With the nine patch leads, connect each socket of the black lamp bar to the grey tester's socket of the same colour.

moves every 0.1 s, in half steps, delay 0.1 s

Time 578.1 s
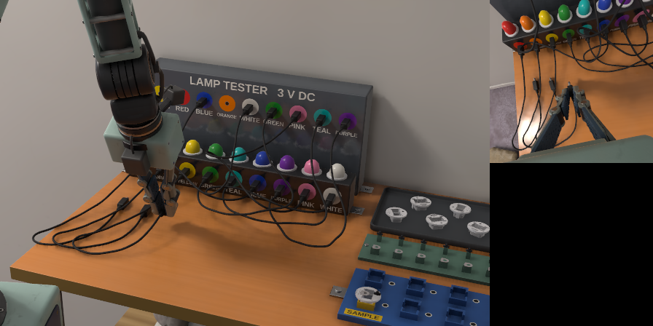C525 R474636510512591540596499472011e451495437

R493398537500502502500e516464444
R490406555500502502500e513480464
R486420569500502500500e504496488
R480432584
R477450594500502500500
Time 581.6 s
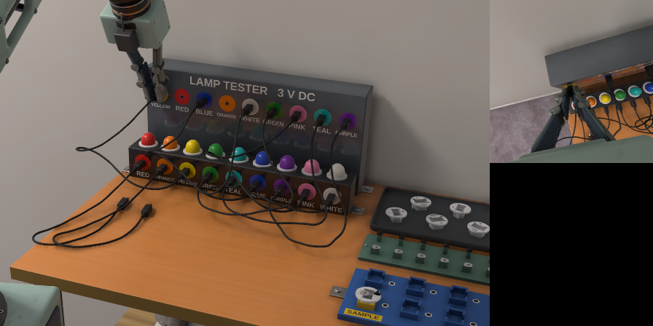C525 R465615571514591539594499467011e450523461

hold
hold
R502502500500500500511
hold
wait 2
R498496498
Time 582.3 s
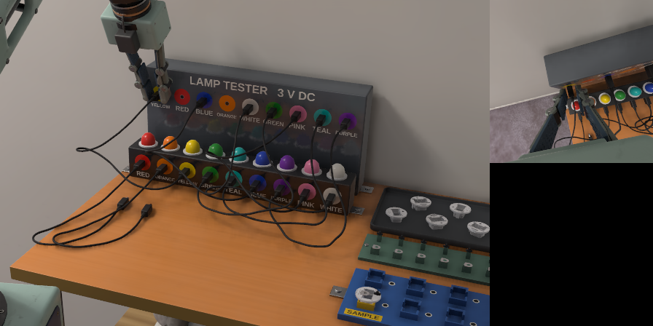C525 R466615571514591539594499467022e450523461

R497484490500498500500
R495470475
R495466453500496500500
R493472434500494500500e513430449
R495484419500494500500
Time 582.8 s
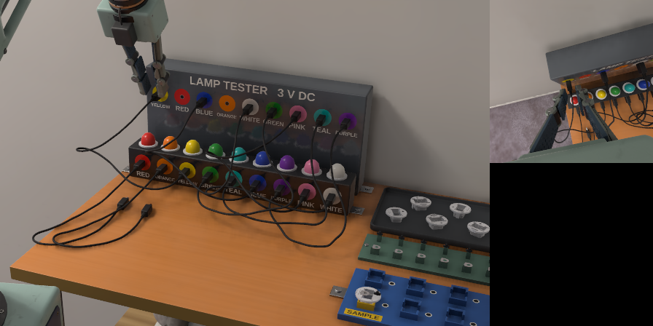C525 R465610565514591539595499469022e450515456

R499494407498494502500
R498502403498492502500
R498506403498492500500
R500508403498492500500
R502508403498494500500
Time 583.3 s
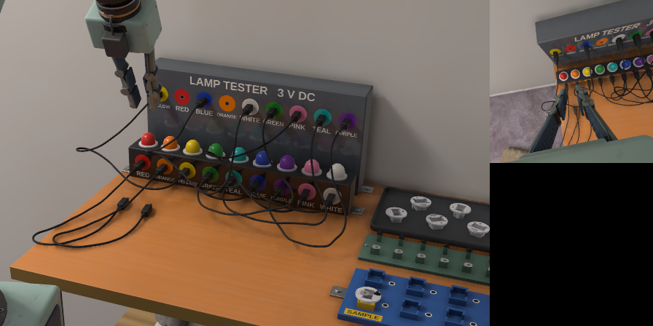C525 R463608540511591541597499475022e452497439

R501514405498494502500
R501526411498492502500
R503552434498492500500
R505574464498494500500
R505588495498494502500
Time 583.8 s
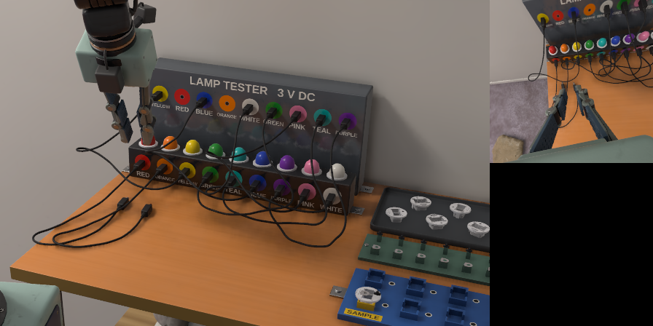C525 R464617516508591541598499482022e452490429

R506588513498494500500
R508574517498494500500
R504556515500496500500
R505536509
R501522506500498500500
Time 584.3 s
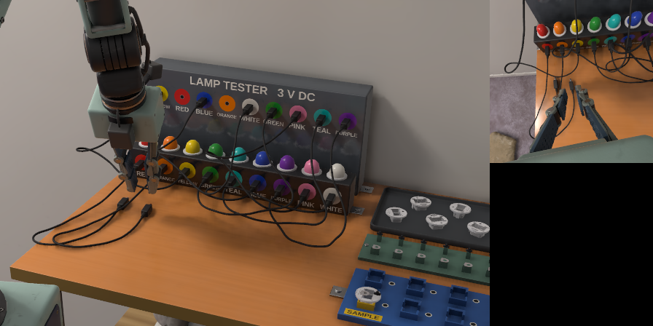C525 R465637518506591540599500487022e455500442

R501510504
hold
hold
hold
R498532512502506498500
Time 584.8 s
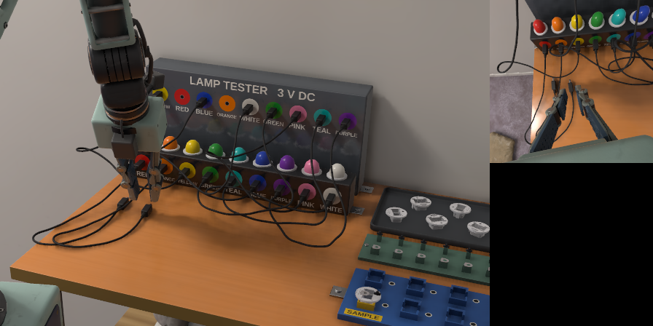C525 R465639519505591541599500488022e456501443

R499562522502510498500
R497556520
R501528508
R502510500
hold
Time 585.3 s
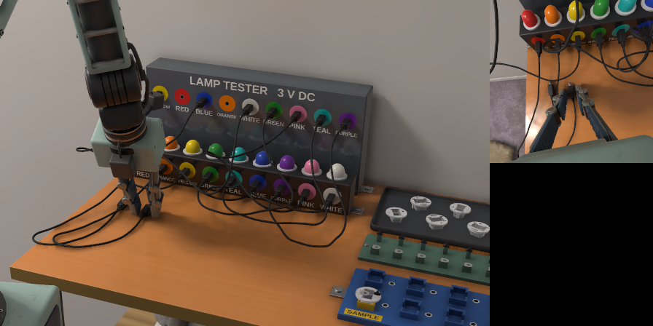C525 R465648522508591542599499483022e451508451

R502510500498500500490
R502510500498500500490
R502512500500500500490
R502510498500500500486
hold
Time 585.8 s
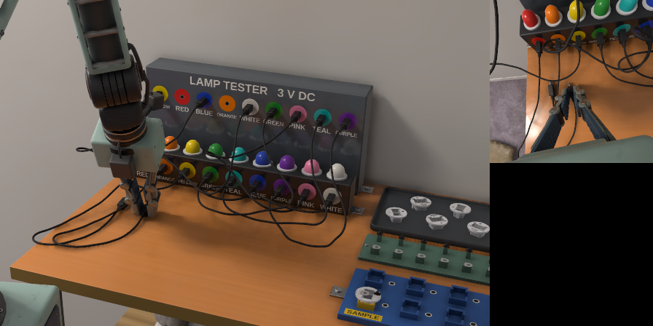C525 R465648523507591542599500484012e451508451

hold
hold
hold
R501508492
R499504480498502500500
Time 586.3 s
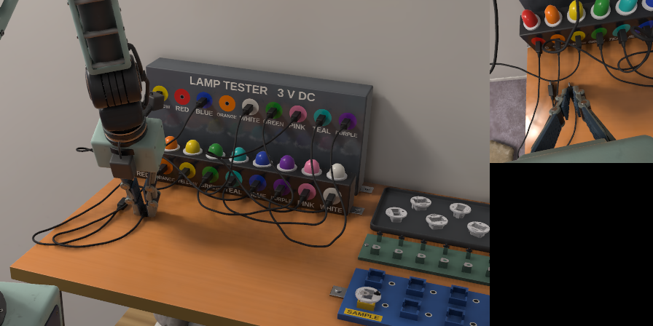C525 R465648523507591542599500483011e451508451

R497492461
R493474452498504500500
R493444463500504500500
R497420481500504500500
R502406500498504500500
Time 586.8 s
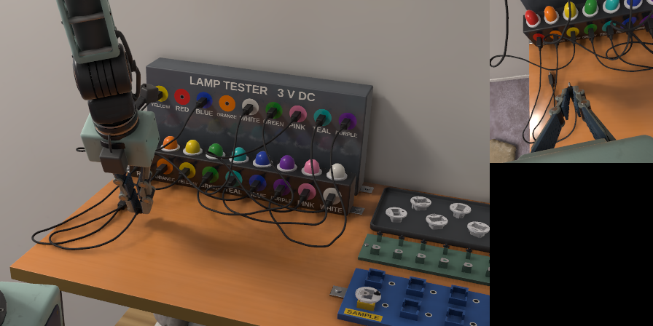C525 R464639514509591541598499481011e447501445

R510404516498504500500
R518408531500504500500
R524412542500504500500
R533424551500506500500
R544438563500506500500e533510499
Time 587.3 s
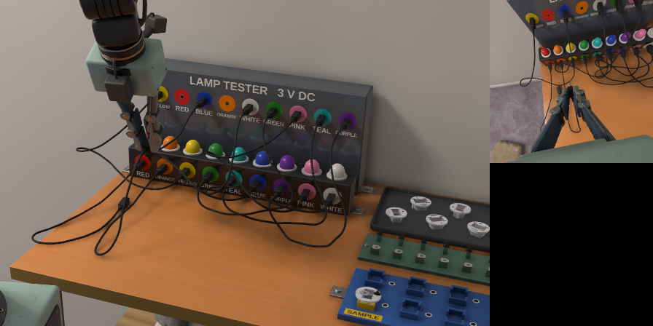C525 R468615521511591540597499477011e451490431

R551456570502504500500
R558470575502504500500
R560482577502504500500
R560492577502506500500
R558506573502506498500
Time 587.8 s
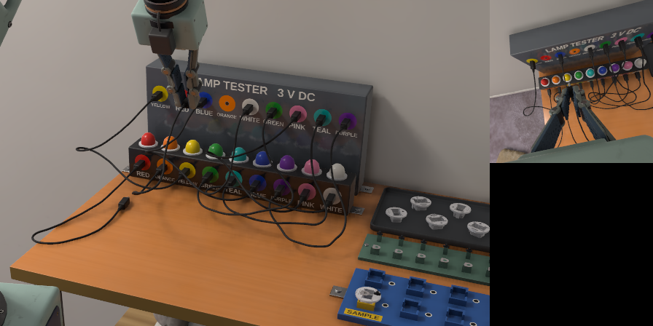C525 R483605540512591539596499472011e460497436

R551524566502504498500
R537540554502504498500
R521548537502504498500
R508538525
R503520519
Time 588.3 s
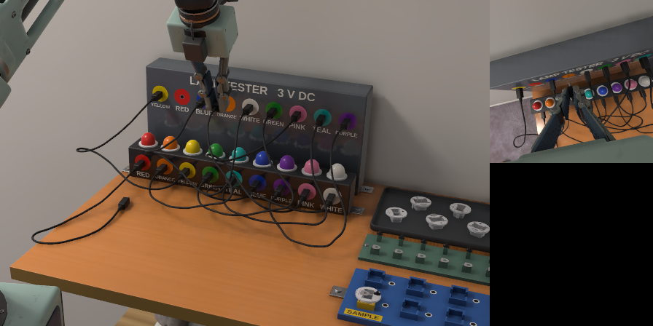C525 R494614555514591539595499468011e466513449

R504508513500502500500
hold
R502500502
R500498500
hold
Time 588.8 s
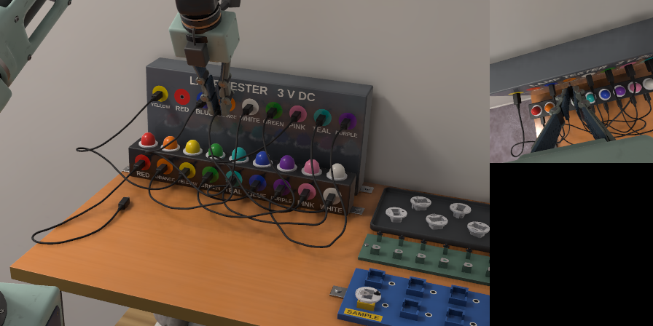C525 R494615557514591539595499468011e466516451

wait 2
R504496503
R507492505
R508494513
R507498519
R508502525502500500500
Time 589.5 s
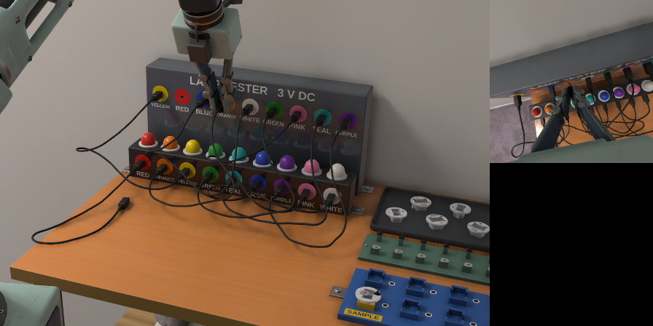C525 R496614558514591539595499468011e467518452

R510500530
R510500530
R505500519
R503500508
R500500498
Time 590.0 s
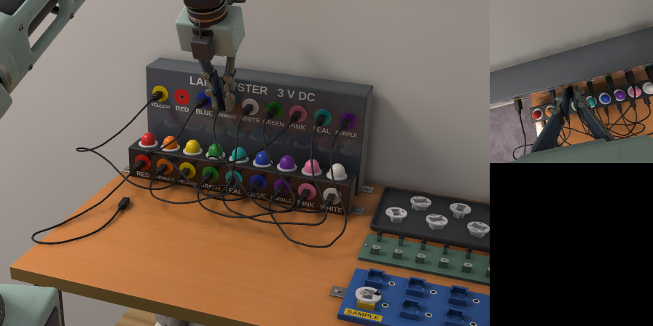C525 R496615560513592538595500467011e467521454

R498498498
R498498498
hold
hold
R500498498500500500511
hold
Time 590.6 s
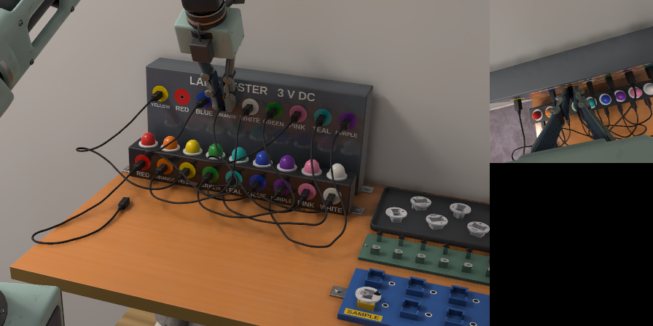C525 R496615560514591540595499468011e467519453

hold
hold
R497492495
R490478484500498500500
R478468469500496500500
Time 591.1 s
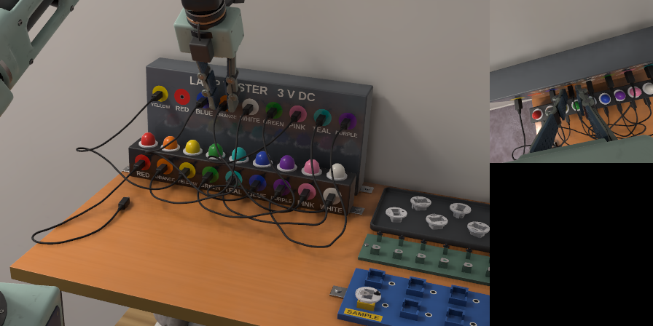C525 R496613559514591540595499468022e466516451

R462468454500496500500
R446478442498496500500
R433492434498494500500
R429502431
R427506431498494502500
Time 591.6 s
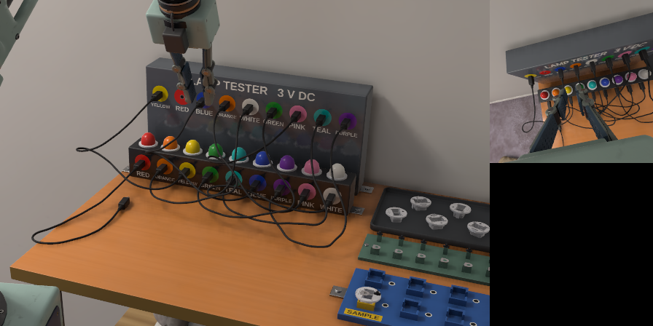C525 R484608547513591540596499472022e461503442

R427506433498494502500
R425508431500494502500
R425510433500494500500
R428516435498494500500
R439536447498494502500
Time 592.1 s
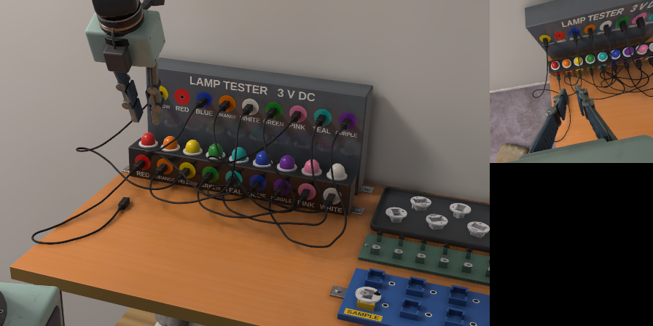C525 R464609528511590542597499476022e450491431

R454564465498496502500
R473582490498496500500
R491590509498494500500
R504584517
R510568518500496500500
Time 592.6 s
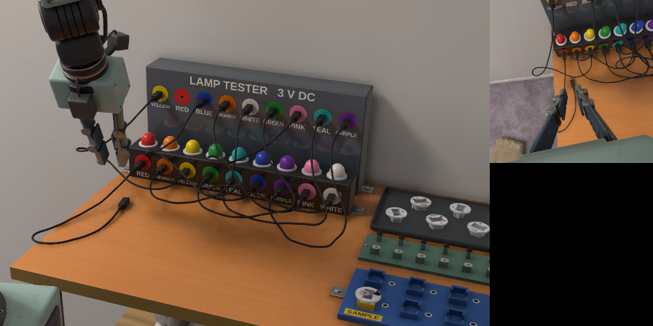C525 R453626521509591541598499481022e443494438

R506546513500496500500
R503530508
R501518504
R499506504
hold
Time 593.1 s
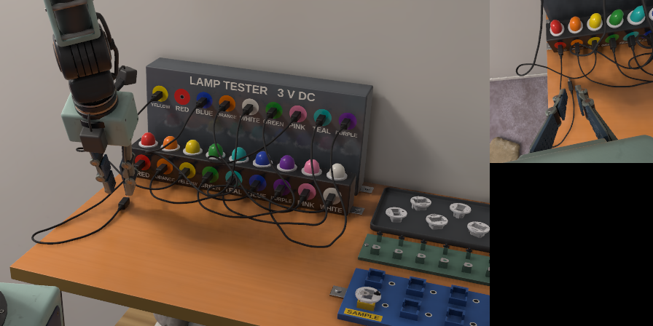C525 R455639524507591541599499483022e444502447

R500500500
hold
hold
R500528514500502500500
R501552524500504500500
R501550520500504500500
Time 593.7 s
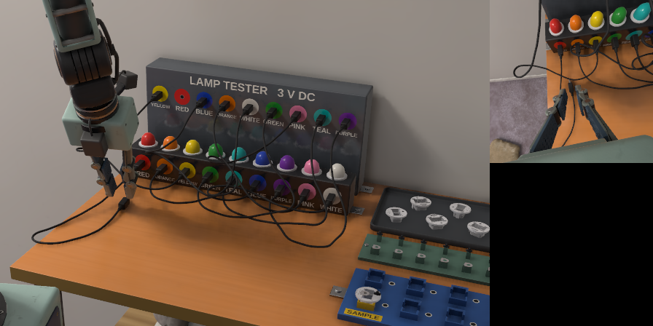C525 R455643526508591541598499482022e443504449

R501526510
hold
R500502500
hold
R500502500500500500490
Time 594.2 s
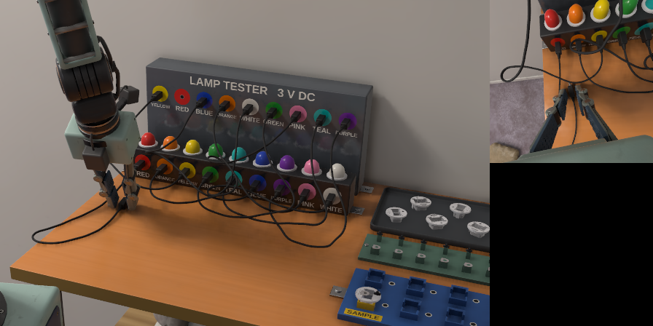C525 R455648528508591541598499481022e441510454

R500502500500500500490
R500502500500500500481
hold
hold
hold
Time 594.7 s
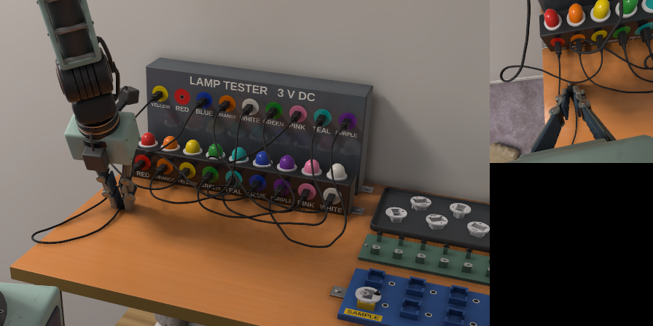C525 R455648528509591541598499481011e441510454

R500500498
R498498486
R494494473
R492482458500502500500
R491468450500504500500
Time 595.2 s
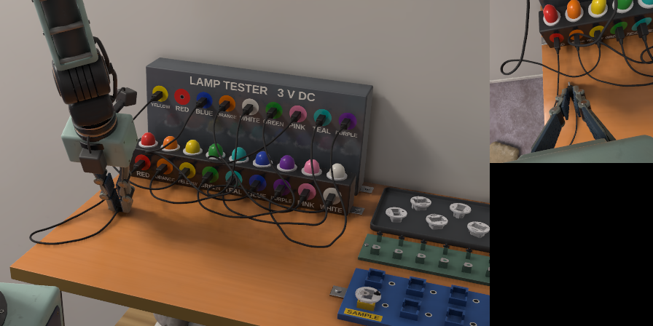C525 R454647524509591541598499481011e440508452

R493440461500504500500
R497416481498504500500
R501406504498504502500
R507406521498504502500e538460447
R513410538500504500500e536472461
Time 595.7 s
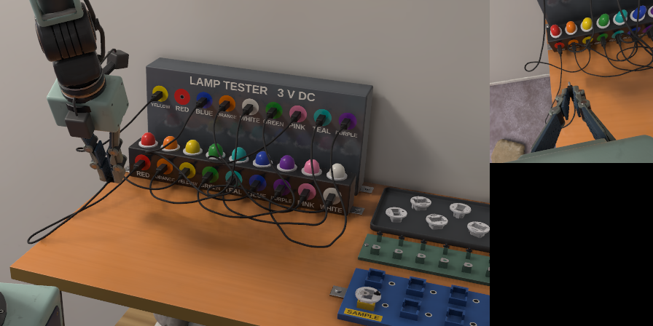C525 R453628519510591541597500477011e439495439

R517414549500504500500
R524428560500504500500
R530440571500504500500
R535458580502504500500
R538468586502504500500
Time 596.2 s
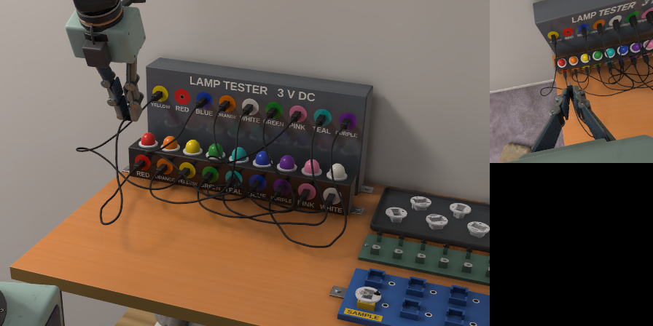C525 R460608534511591539596500473011e447492434

R542482587502504500500
R542494585502504498500
R540514576502504498500
R531534567502504498500
R521544549502504498500
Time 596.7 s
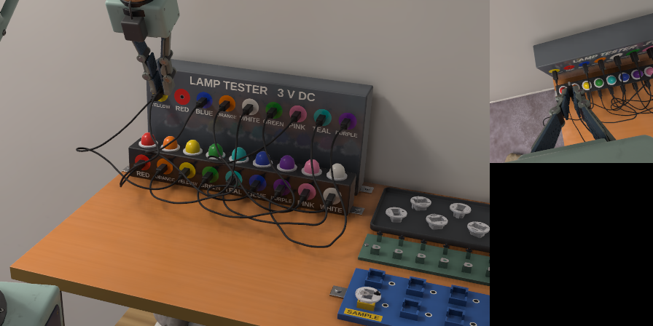C525 R471607556513591539595499470011e453505448

R512544532
R505530521
R504512515502502500500
R503502508
hold
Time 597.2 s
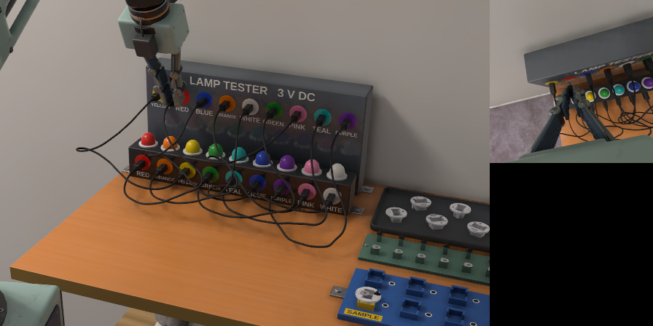C525 R474614564514591539595499468011e454516456

hold
R500500500
hold
hold
hold
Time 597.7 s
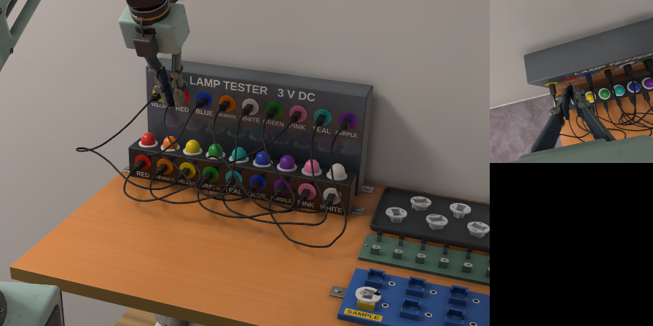C525 R474615564514591539595499468011e454516456

hold
R503500505
R509502509
R510502514
R507500519
R508500527
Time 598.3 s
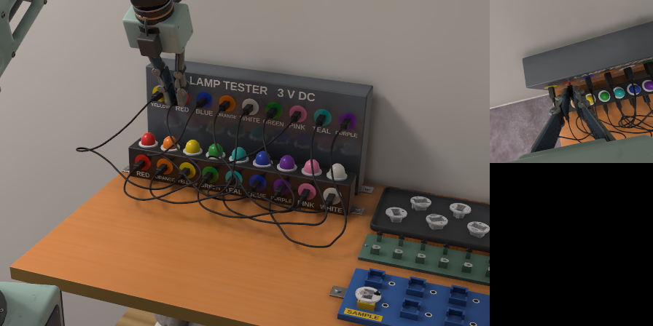C525 R475615565513591538595500468011e455518457

R511500534
R510502528
R507502521
R505502511
R500502500
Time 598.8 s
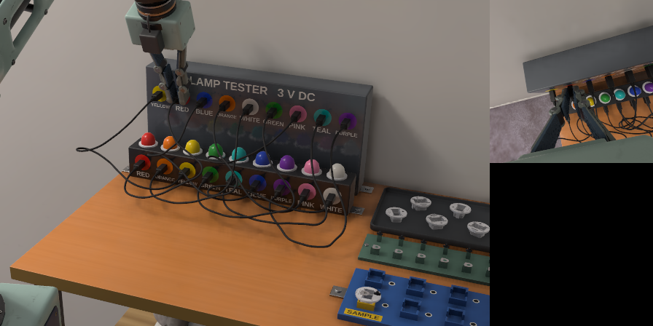C525 R475615567513592537595499467011e455523460

R500502498
hold
hold
R500500500500500500511
hold
hold
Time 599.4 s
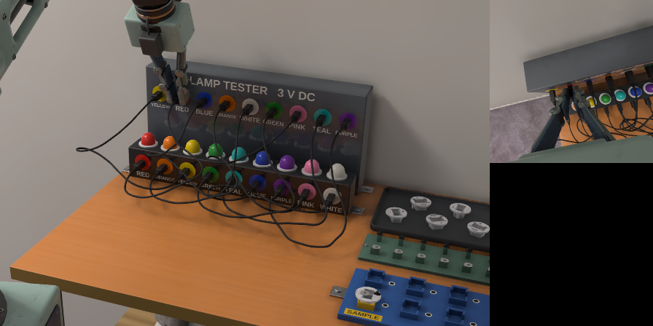C525 R475615567514591539595500468012e455520458

R500500500
R500498498
R497484492
R494468483
R492454469
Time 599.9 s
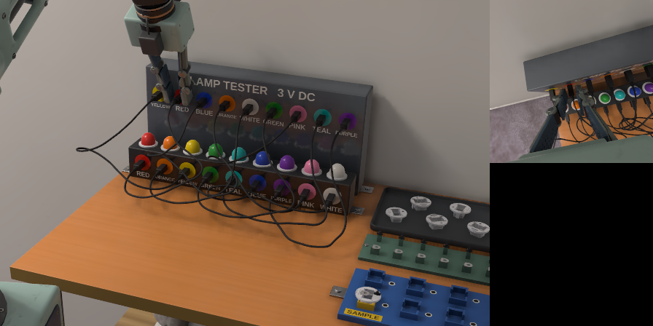C525 R475614566514591539595500468022e455519457

R490450454500500500540
R488450440498500500540
R488456430498500500540
R489464422500500500540
R490468416
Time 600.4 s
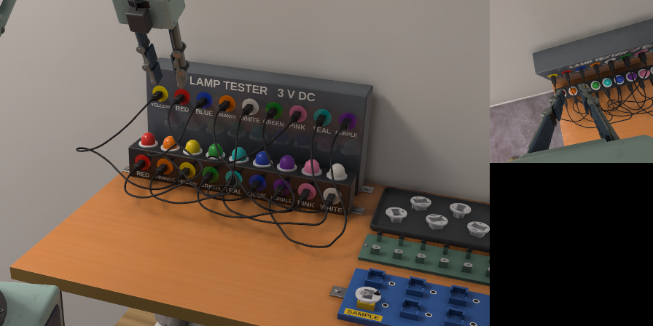C525 R472601553514591540595499467042e452502445

R490472418
R489474424
R491480436e497466447
R493484449
R497490467
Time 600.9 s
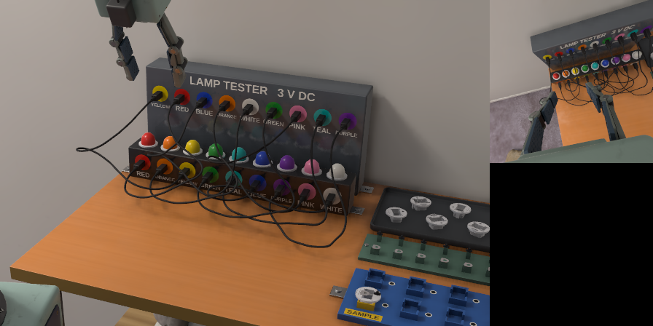C525 R469593532514590540595499467070e449488427

R497494481
R497498492
hold
hold
hold
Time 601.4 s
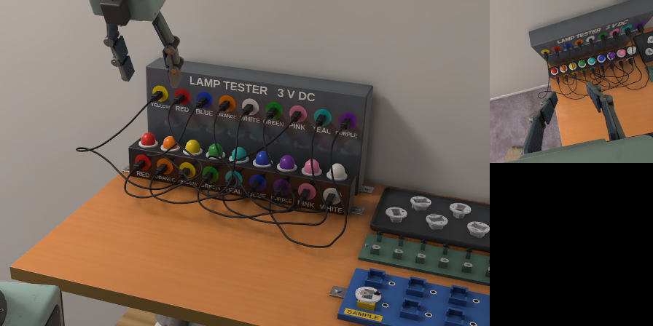C525 R468591526514591540595499467070e448485422

hold
hold
hold
hold
hold
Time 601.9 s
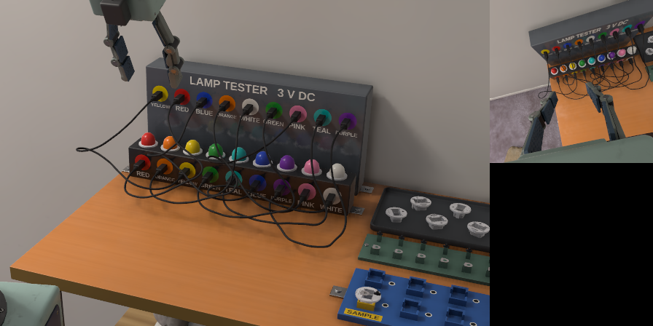C525 R468592527514591540595499467070e449485423

hold
hold
hold
hold
hold
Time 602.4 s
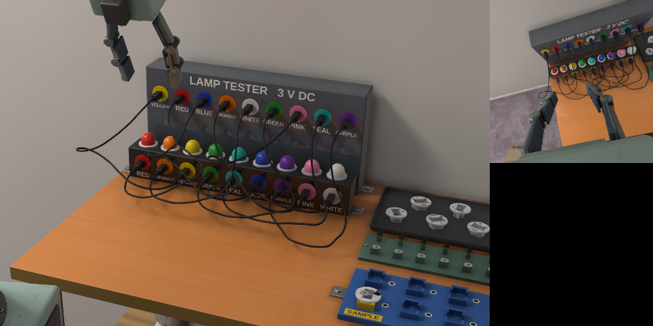C525 R468592527514591540595499467070e449485423

done
